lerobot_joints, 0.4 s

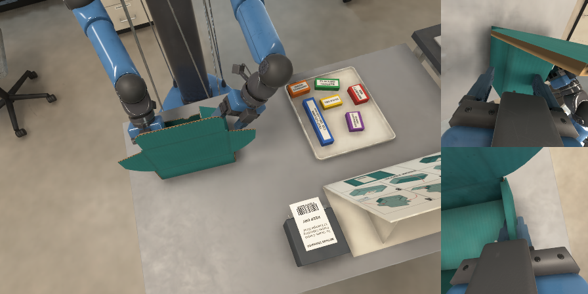R joints -18 -7 90 -10 -54 21, 477 -120 29, 51 1 -86, 2 -100 0, 13. L joints 2 3 89 36 -92 2, 462 97 102, 2 -59 -81, 3 -81 59, 77. Torso joints 798. Base. Camera 862 73 805, -43 0 -90, 19 98 -10
{"right_j1.pos": -18.1, "right_j2.pos": -7.4, "right_j3.pos": 90.3, "right_j4.pos": -10.4, "right_j5.pos": -54.1, "right_j6.pos": 20.8, "right_grip.pos": 14, "left_j1.pos": 1.9, "left_j2.pos": 3.5, "left_j3.pos": 89.5, "left_j4.pos": 36.2, "left_j5.pos": -92.2, "left_j6.pos": 2.0, "left_grip.pos": 82, "t1.pos": 798.5, "forward.pos": 0.0, "left.pos": 0.0, "turn_left.pos": 0.0}

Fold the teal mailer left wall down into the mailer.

{"right_j1.pos": -18.0, "right_j2.pos": -7.2, "right_j3.pos": 89.4, "right_j4.pos": -10.3, "right_j5.pos": -53.8, "right_j6.pos": 20.7, "right_grip.pos": 4, "left_j1.pos": 1.1, "left_j2.pos": 3.7, "left_j3.pos": 88.7, "left_j4.pos": 35.6, "left_j5.pos": -91.3, "left_j6.pos": 2.0, "left_grip.pos": 82, "t1.pos": 798.1, "forward.pos": 0.0, "left.pos": 0.0, "turn_left.pos": 0.0}
